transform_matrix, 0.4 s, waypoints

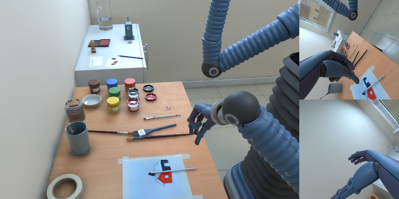R 662 -297 632, 84 54 4, 53 -84 11, 116, tips 15 -27 139, 23 111 142, 6 111 142, -11 111 137. L 673 236 169, 31 -6 -95, -5 100 -8, 24, tips 15 -22 145, 23 -61 142, 6 -61 142, -9 -32 71. Camera 879 768 719, -8 -80 -59, -100 10 0
right matrix: -0.095 0.532 0.841 0.662 0.073 -0.839 0.539 -0.297 0.993 0.113 0.041 0.632; gripper: 0.116; thumb: 0.015 -0.027 0.139; index: 0.023 0.111 0.142; middle: 0.006 0.111 0.142; ring: -0.011 0.111 0.137
left matrix: -0.950 -0.053 0.306 0.673 -0.075 0.995 -0.059 0.236 -0.302 -0.079 -0.950 0.169; gripper: 0.024; thumb: 0.015 -0.022 0.145; index: 0.023 -0.061 0.142; middle: 0.006 -0.061 0.142; ring: -0.009 -0.032 0.071

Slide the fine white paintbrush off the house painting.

right matrix: -0.096 0.533 0.841 0.662 0.073 -0.839 0.539 -0.297 0.993 0.113 0.041 0.632
left matrix: -0.941 -0.007 0.338 0.676 -0.008 1.000 -0.001 0.233 -0.338 -0.004 -0.941 0.159
